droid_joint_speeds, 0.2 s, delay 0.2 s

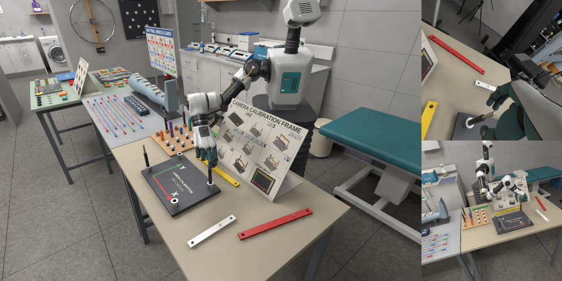R joints 33 43 109 54 -94 -3, 527 -372 953, 1 -1 -100, 94 35 1, 36, tips 15 21 124, 24 72 125, 6 72 125, -10 40 66, -21 39 60. Torso joints 277. Base. Camera 1226 -295 1466, -85 -8 -52, -8 100 -4

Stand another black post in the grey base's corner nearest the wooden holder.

[-0.12, 0.38, 0.47, 0.10, -0.03, 0.83, 0.62, 0.000, 0.000, 0.000, 0.000, 0.000, 0.000, 0.000, 0.000, 0.000, 0.000, 0.000, 0.000, 0.000, 0.000, 0.000, 0.000, 0.000, 0.000, 0.00]
